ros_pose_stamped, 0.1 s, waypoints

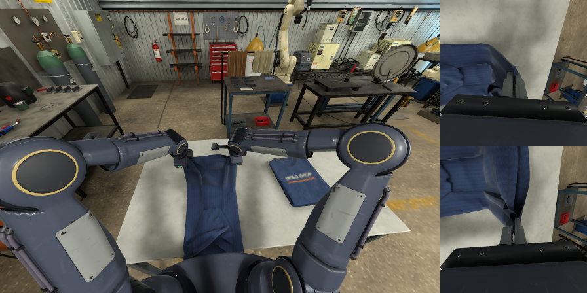R 530 -120 1080, 44 -2 -90, 90 -4 44, 4. L 541 106 1079, 44 -2 -90, 90 -4 44, 4. Base. Camera 56 -9 1608, 73 -7 -68, -10 -99 0
right_pose: {position: {x: 0.5305, y: -0.1204, z: 1.0801}, orientation: {x: 0.704, y: 0.674, z: 0.156, w: 0.162}}
right_gripper: {position: 0.0038}
left_pose: {position: {x: 0.5409, y: 0.1063, z: 1.0791}, orientation: {x: 0.705, y: 0.673, z: 0.154, w: 0.162}}
left_gripper: {position: 0.0036}
base: {forward: 0.0000, left: 0.0000, turn_left: 0.000}

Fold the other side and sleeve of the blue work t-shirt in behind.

right_pose: {position: {x: 0.5483, y: -0.1199, z: 1.0805}, orientation: {x: 0.703, y: 0.674, z: 0.158, w: 0.164}}
right_gripper: {position: 0.0008}
left_pose: {position: {x: 0.5583, y: 0.1060, z: 1.0792}, orientation: {x: 0.705, y: 0.673, z: 0.154, w: 0.162}}
left_gripper: {position: 0.0017}
base: {forward: -0.0148, left: -0.0002, turn_left: 0.000}
